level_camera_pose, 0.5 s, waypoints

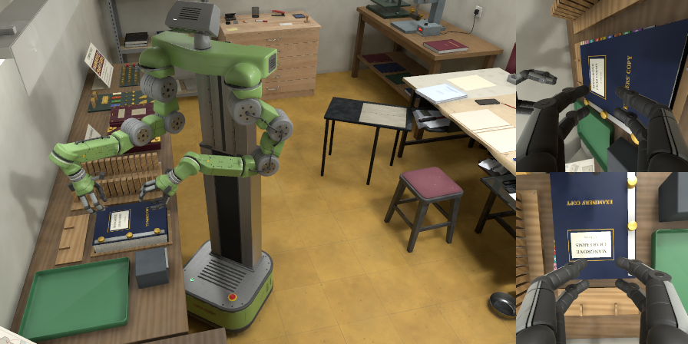R -636 1049 1244, 26 96 6, 21 0 -98, 40, tips 18 -28 146, 18 28 147, -18 28 147, -18 -28 146. L -461 1079 1304, -76 64 -12, 64 76 10, 37, tips 18 27 147, 18 -27 147, -18 -27 147, -18 27 147. Base. Camera 1208, -1 58 81, 100 1 0
R341762561526596506521500402040t500500500i500500500m500500500r500500500 L385770576424564488564576510037t500500500i500500500m500500500r500500500 B500500500

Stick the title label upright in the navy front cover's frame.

Ri500499500m500501500 L384758580424564488564577510060t500511500i500489500m500489500r500511500
